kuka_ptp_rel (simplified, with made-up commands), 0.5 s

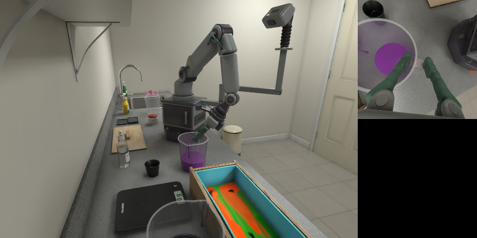R joints -60 51 117 -34 47 -11, 213 193 114, 12 -60 -79, -98 -21 0, 29. Camera 916 538 459, -80 -50 -32, -52 85 -2

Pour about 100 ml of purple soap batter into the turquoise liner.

PTP_REL {A1 0.00, A2 -3.54, A3 0.58, A4 1.42, A5 2.47, A6 -2.16}
GRIP(0.0)
